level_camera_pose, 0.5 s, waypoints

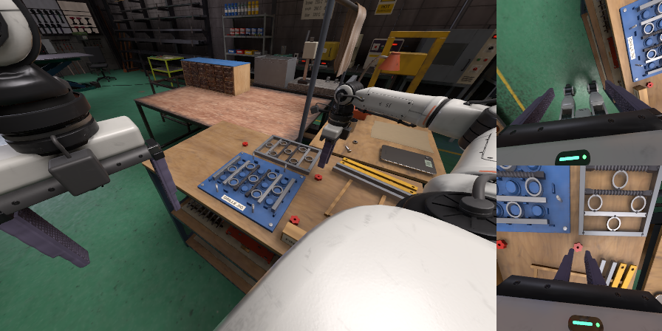R 297 403 515, 0 100 0, 66 0 75, 27. L -190 250 149, 0 100 0, 73 0 68, 128. Base. Head -43 39. Camera 1343, 0 63 78, 100 0 0
R574601379500600500566500575027 L452563287500600500573500568128 B500500500 E500500

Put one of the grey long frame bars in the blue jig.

R612605372500600500570500571027
